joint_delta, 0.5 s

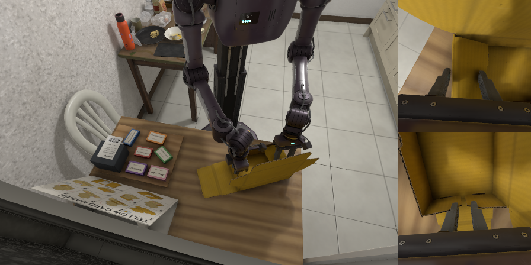R joints 6 0 -9 86 -33 -88 -51, 467 -129 73, 5 0 -100, 100 5 5, 21. L joints -4 7 -22 95 -12 -69 37, 461 80 67, 32 -12 -94, 0 -99 13, 50. Torso joints 908. Base. Camera 804 -308 906, -55 6 -83, 18 98 -5

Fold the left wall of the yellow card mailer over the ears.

R504505495478504513501502 L562534401441584457526500 T499 B500500500
